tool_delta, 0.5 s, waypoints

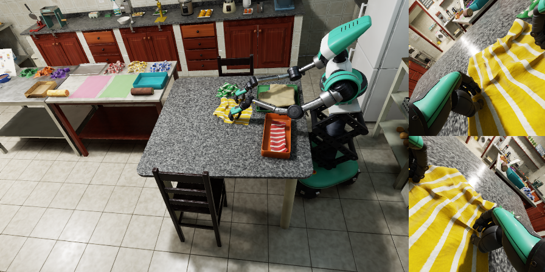R 125 1315 1789, -5 100 1, -98 -5 19, 12, tips 16 37 122, 21 64 125, 4 65 125, -13 66 122, -27 68 109. L 72 1315 1592, -6 100 2, 96 6 -27, 18, tips 16 -34 123, 21 -67 126, 4 -67 125, -13 -67 122, -28 -69 109. Base. Camera 2109, -9 68 73, 99 13 0

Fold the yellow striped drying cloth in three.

R499499507498500501488t503524490i500484495m500492497r500494500l499494500 L499502507502500500482t504467484i499521493m501511496r500506500l500506500 B500500500
